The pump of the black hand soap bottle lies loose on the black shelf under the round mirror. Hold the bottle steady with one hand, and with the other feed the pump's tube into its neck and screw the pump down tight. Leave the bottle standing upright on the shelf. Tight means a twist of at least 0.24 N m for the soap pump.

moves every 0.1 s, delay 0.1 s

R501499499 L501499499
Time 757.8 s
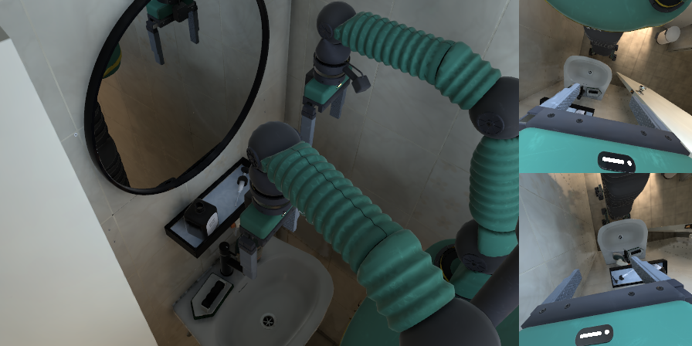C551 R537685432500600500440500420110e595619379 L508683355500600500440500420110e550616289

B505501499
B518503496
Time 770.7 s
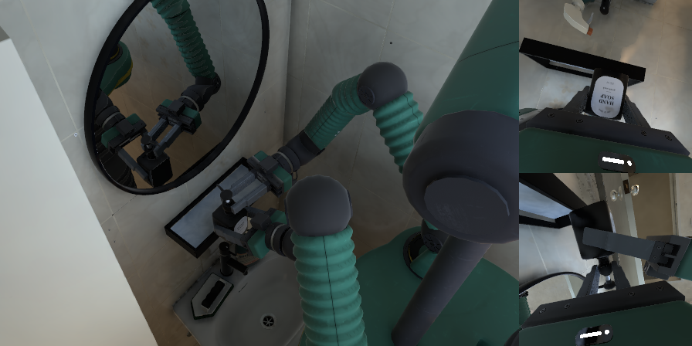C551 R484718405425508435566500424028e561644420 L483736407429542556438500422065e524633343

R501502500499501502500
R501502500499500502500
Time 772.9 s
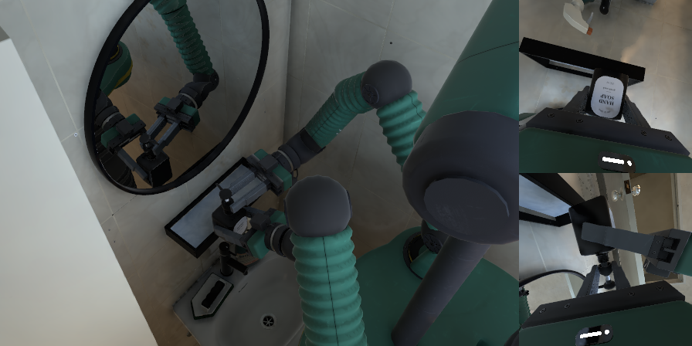C551 R484717404424511436565501424028e563641419 L483736407429542556438500422065e524633343

R503500500501500498500
R503501500
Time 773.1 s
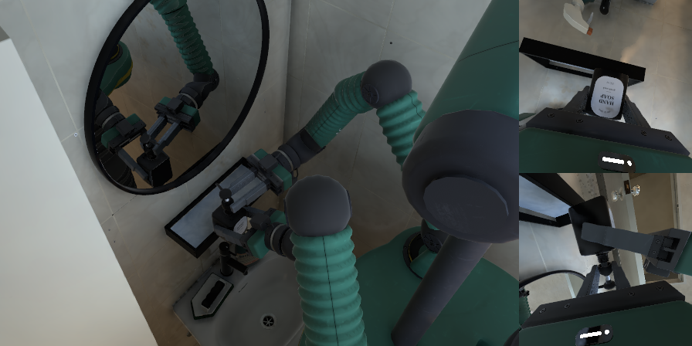C551 R484717405424512436565500424028e563641419 L483736407429543556438500422065e524633343

R503502500 L500497497501499501500
L499497497
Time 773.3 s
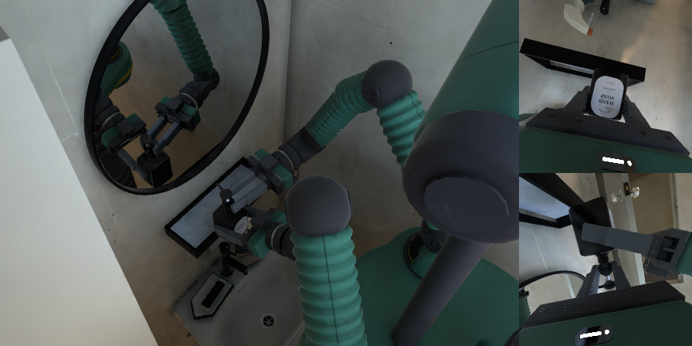C551 R484717405424512436565500424028e563641419 L484736407429542556438499422065e524633343

R502501501500500500500
R501501500500500501500
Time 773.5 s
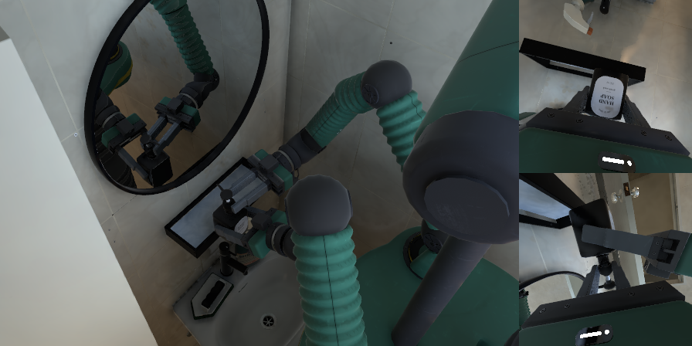C551 R485718405424512436565500424028e563641419 L484736407429542556438499422065e524634343

R501501500500500501500
R502501500499500501500
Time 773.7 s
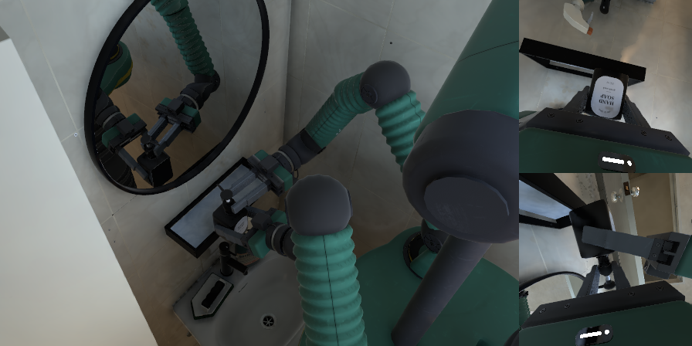C551 R484718405425511435565500424028e562642420 L484736407429542556438499422065e524634343

R502501500499500501500
R502501500499501502500
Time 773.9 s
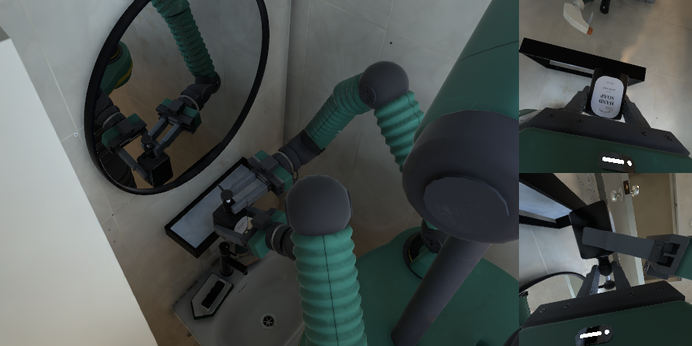C551 R485718405425509435565500424028e562643420 L484736407429542556438499422065e524634343

R501501500499501502500
R501501499499500502500
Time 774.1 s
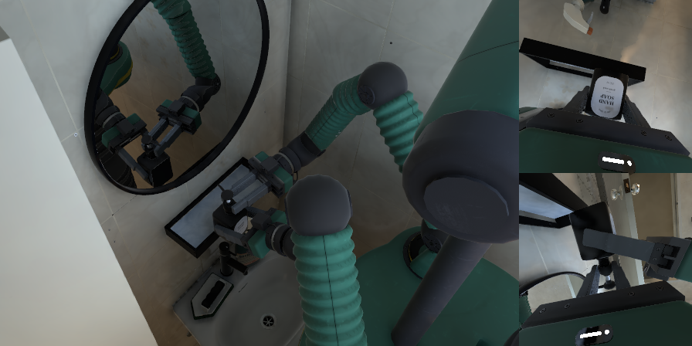C551 R485719405424507435565500424028e562644421 L484736407429542556438499422065e524634343

R501501499498500502500
R500501498498500503500
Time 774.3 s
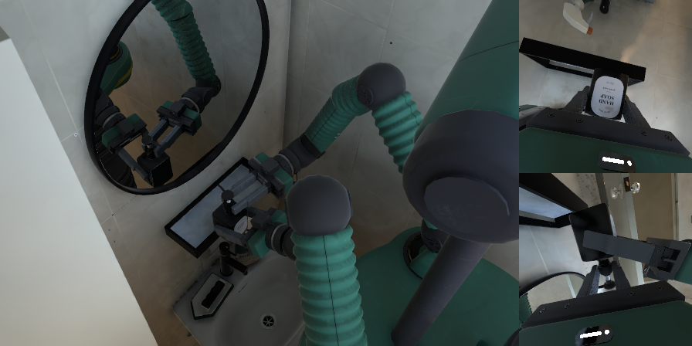C551 R485719405424506435565501424028e561646422 L483736407429542556438499422065e524633343

R500502498498500503500
R500502498498500503500
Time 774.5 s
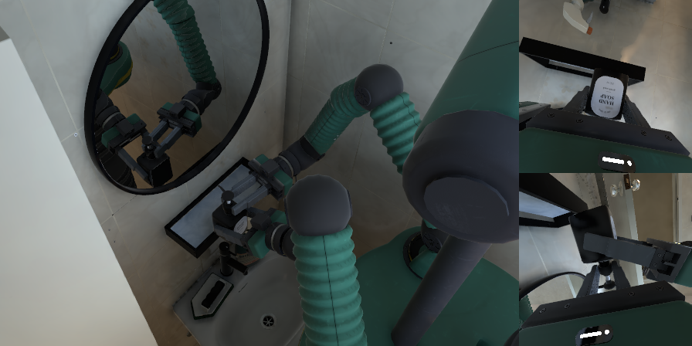C551 R484720405424502435565501424028e561647424 L483736407428542556438500421065e524633343

R500502498
R500501498499501501500
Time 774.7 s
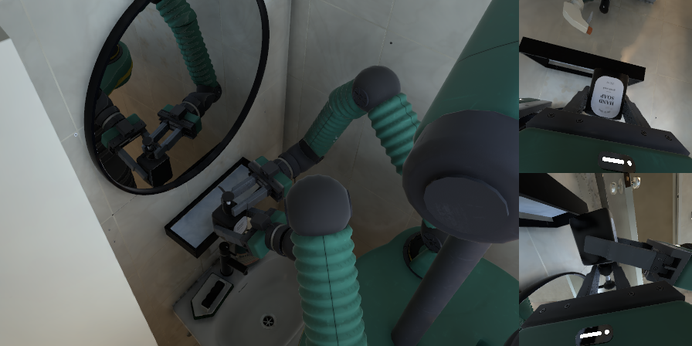C551 R484721405424500435565501424028e560649425 L483736407428542556438500421065e524633343

hold
hold
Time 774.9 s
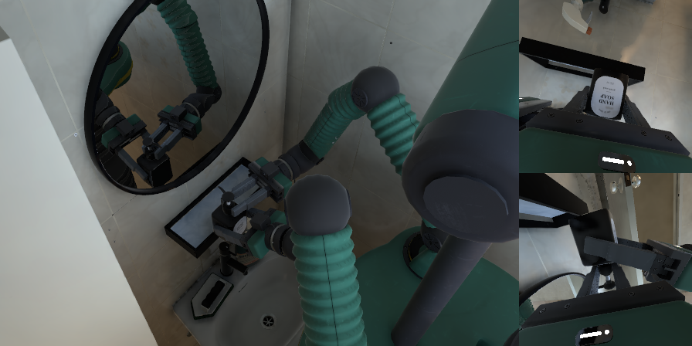C551 R484721405424499435565500424028e560650426 L483736407428542556438499421065e524634343

hold
R500498498
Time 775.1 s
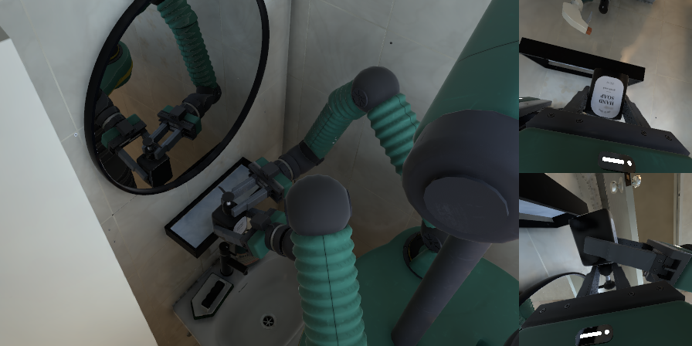C551 R484721405424499435565500424028e560650426 L483736407428542556438499421065e524634343

hold
hold
